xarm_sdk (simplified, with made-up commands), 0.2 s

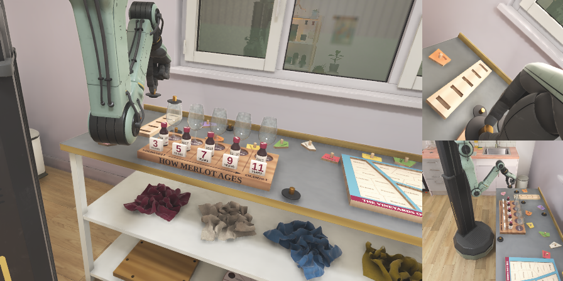R 320 342 235, 0 1 -100, 67 74 1, 3, tips 19 38 148, 22 68 150, 8 54 76, -13 52 68. Base. Camera -35 -565 436, 53 76 -38, 84 -54 8
arm.set_servo_cartesian([319.8, 341.6, 235.3, 179.4, -0.2, 137.9])
arm.set_gripper_position(26)
arm.move_thumb(19.1, 38.3, 148.1)
arm.move_index(21.7, 67.5, 150.5)
arm.move_middle(8.3, 54.3, 75.9)
arm.move_ring(-13.3, 51.7, 67.9)
base.move(0.0, 0.0, 0.0)

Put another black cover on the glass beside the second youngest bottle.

arm.set_servo_cartesian([356.8, 304.2, 241.2, 180.0, 0.2, 137.9])
arm.set_gripper_position(0)
arm.move_thumb(20.4, 50.9, 145.4)
arm.move_index(23.7, 54.7, 146.1)
arm.move_middle(8.3, 54.4, 75.9)
arm.move_ring(-13.3, 51.8, 68.0)
